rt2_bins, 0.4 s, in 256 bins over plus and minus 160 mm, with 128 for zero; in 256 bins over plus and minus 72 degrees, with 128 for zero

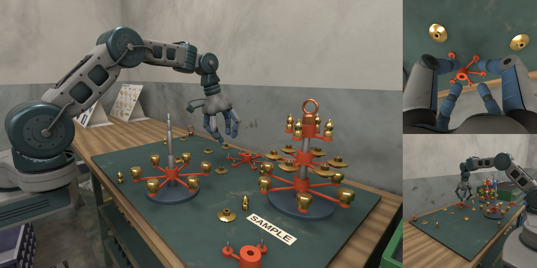R 649 -181 120, 23 -14 -96, 91 39 16, 50, tips 0 -35 157, 35 0 158, 0 35 157, -34 0 158. Base. Camera 87 -739 339, 61 75 -26, 78 -63 -1

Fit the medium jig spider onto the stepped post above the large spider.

0 172 91 104 128 122 118 175 128 128 128 128 128 128 128 128 128 128 128 128 128 128 128
